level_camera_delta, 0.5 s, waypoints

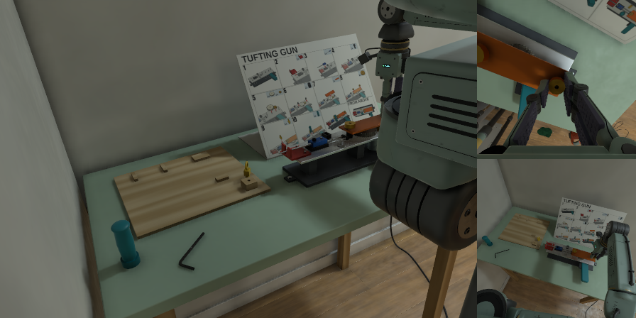R 362 338 874, 0 100 0, 65 0 76, 24. Base. Camera 457, -4 46 89, 100 9 0

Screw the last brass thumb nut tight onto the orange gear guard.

R499500500501516500515 B500500500
